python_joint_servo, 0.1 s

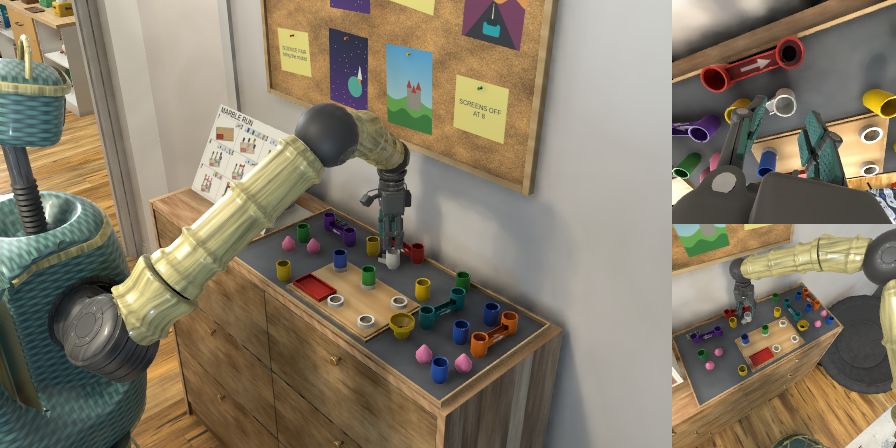R joints 129 13 29 81 -36 -59 66, 880 -127 103, -1 0 -100, -57 -82 1, 55. Torso joints 670. Base. Camera -244 -1204 1026, 57 66 -49, 74 -67 -3
arm.servo_j([2.244, 0.234, 0.513, 1.416, -0.636, -1.035, 1.145])
arm.gripper.move(0.055)
torso.move(0.670)
base.move(0.000, 0.000, 0.000)

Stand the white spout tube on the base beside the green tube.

arm.servo_j([2.231, 0.232, 0.507, 1.401, -0.641, -1.026, 1.137])
